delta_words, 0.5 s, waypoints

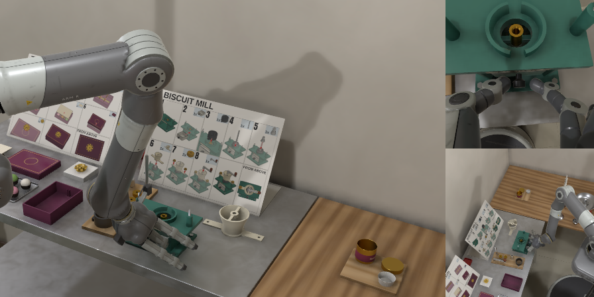R -136 1048 1409, 32 81 50, 85 0 -53, 30, tips 0 -27 175, 30 125 157, 0 26 178, -30 125 157. Base. Camera 1084, 3 47 88, 100 -6 0

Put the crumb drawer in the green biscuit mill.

R left 9 up 31 near 7 cw 2 open 5t500496502i500499500m500500500r500500500 B500500500
